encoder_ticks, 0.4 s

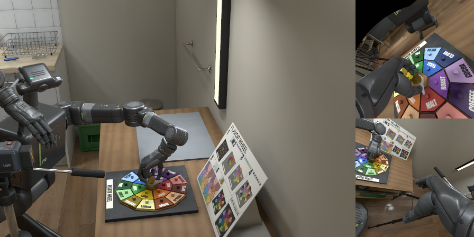R joints 165 64 -81 115 119 -115 58, 267 -275 394, -1 1 -100, 100 0 -1, 96, tips 15 -12 123, 21 106 124, 4 106 125, -13 107 122, -28 104 102. L joints 102 12 -89 51 125 -108 -110, 525 64 72, 0 1 -100, 91 41 0, 40, tips 15 -19 124, 23 -74 126, 6 -75 126, -10 -41 65, -21 -39 59. Torso joints 187. Base. Camera 1021 -1233 997, -25 87 -43, 96 28 -1
3926,2778,1122,3355,3399,741,2712,96,15,-12,123,21,106,124,4,106,125,-13,107,122,-28,104,102,3204,2181,1034,2631,3473,820,801,40,15,-19,124,23,-74,126,6,-75,126,-10,-41,65,-21,-39,59,187,0,0,2048

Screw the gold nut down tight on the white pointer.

3928,2778,1123,3353,3400,739,2712,96,15,-12,123,21,106,124,4,106,125,-13,107,122,-28,104,102,3209,2366,1031,2891,3480,1159,1274,40,15,-19,124,24,-74,125,6,-75,126,-10,-41,65,-21,-39,59,186,0,0,2048
